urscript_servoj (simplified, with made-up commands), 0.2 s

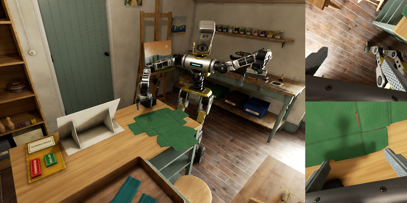R joints 76 34 -86 64 81 -82 -34, 557 -243 102, 0 0 -100, 90 -43 0, 110. L joints 12 120 -1 97 121 -98 7, 322 466 401, 0 0 -100, 1 -100 0, 110. Torso joints 458. Base. Camera 1580 475 845, -74 -46 -48, -55 84 4
right: servoj([1.3345, 0.5891, -1.4923, 1.1197, 1.4171, -1.4378, -0.5923])
right: rq_move(0)
left: servoj([0.2168, 2.0956, -0.0176, 1.7016, 2.1175, -1.7052, 0.1196])
left: rq_move(0)
set_torso([0.458])
set_base([0.000, 0.000, 0.0000])

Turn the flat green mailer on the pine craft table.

right: servoj([1.3376, 0.5900, -1.4915, 1.1221, 1.4181, -1.4411, -0.5912])
left: servoj([0.2433, 2.0496, -0.0431, 1.7060, 2.1035, -1.6901, 0.1807])
set_torso([0.456])
set_base([0.000, 0.000, -0.0001])
